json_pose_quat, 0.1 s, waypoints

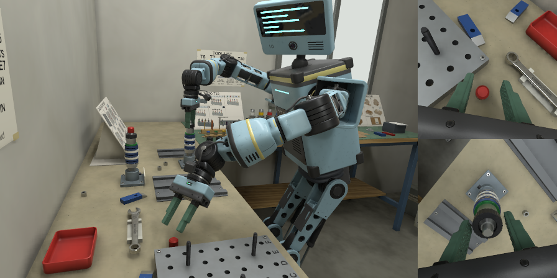R 546 -27 199, 2 0 -100, 40 92 0, 50. L 617 574 65, 49 51 -70, 72 -70 0, 42. Base. Camera 619 1209 463, -13 -96 -26, -99 12 4
{"right": {"position": [0.546, -0.027, 0.199], "rotation": [0.008, 0.202, 0.979, 0.001], "gripper": 0.050}, "left": {"position": [0.617, 0.574, 0.065], "rotation": [0.152, -0.850, -0.359, -0.353], "gripper": 0.042}, "base": [0.000, 0.000, 0.000]}

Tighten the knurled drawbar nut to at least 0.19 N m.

{"right": {"position": [0.546, -0.028, 0.198], "rotation": [0.007, -0.163, 0.987, -0.001]}, "left": {"position": [0.618, 0.574, 0.064]}, "base": [0.001, 0.000, 0.000]}
